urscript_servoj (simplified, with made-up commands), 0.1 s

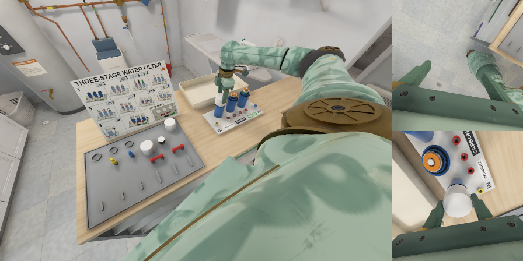R joints 69 80 -74 88 117 -98 159, 408 -527 145, -1 2 -100, -86 52 2, 57. L joints -17 87 46 115 159 -148 86, 317 466 334, 0 0 -100, 0 -100 0, 110. Torso joints 407. Base. Head -43 52. Camera 98 -52 577, 44 -42 -79, -69 -73 0
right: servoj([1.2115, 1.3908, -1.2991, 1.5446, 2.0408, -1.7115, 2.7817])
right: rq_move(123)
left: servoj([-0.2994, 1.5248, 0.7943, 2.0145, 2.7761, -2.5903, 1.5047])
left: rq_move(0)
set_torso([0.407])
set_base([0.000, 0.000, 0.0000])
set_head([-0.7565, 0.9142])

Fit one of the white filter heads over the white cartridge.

right: servoj([1.2173, 1.3807, -1.2975, 1.5220, 2.0720, -1.7389, 2.7742])
right: rq_move(97)
left: servoj([-0.2993, 1.5245, 0.7949, 2.0157, 2.7771, -2.5914, 1.5066])
set_head([-0.7551, 0.9143])
